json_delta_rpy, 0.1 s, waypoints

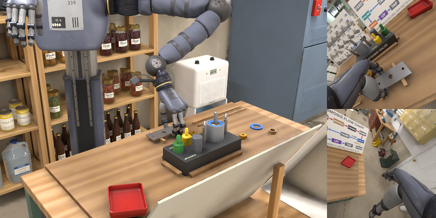R 507 -5 1224, 0 0 -100, 100 0 0, 96, tips 15 -12 123, 21 106 124, 4 106 125, -13 107 122, -28 104 102. L 368 368 874, 0 0 -100, -81 -58 0, 38, tips 14 -19 124, 24 -72 125, 6 -72 125, -10 -42 56, -22 -42 51. Base. Camera 1510 294 1445, -92 4 -40, 4 100 0

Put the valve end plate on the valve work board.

{"right": {"position": {"x": 0.4, "y": 0.4, "z": 0.2}, "thumb": {"thumb_x": -0.1, "thumb_y": 0.0, "thumb_z": 0.0}}, "left": {"position": {"x": 0.6, "y": -0.2, "z": 2.0}, "rotation": {"roll": 0.4, "pitch": -0.2, "yaw": -0.1}, "grip": 0.40, "thumb": {"thumb_x": 0.0, "thumb_y": 1.9, "thumb_z": 0.0}, "index": {"index_x": -0.2, "index_y": -1.7, "index_z": 0.0}, "middle": {"middle_x": 0.3, "middle_y": -1.6, "middle_z": 0.1}, "ring": {"ring_x": -0.1, "ring_y": -0.2, "ring_z": -0.3}, "little": {"little_x": 0.6, "little_y": 0.9, "little_z": 0.8}}, "base": {"forward": -0.1, "left": 0.0, "turn_left": 0.0}}
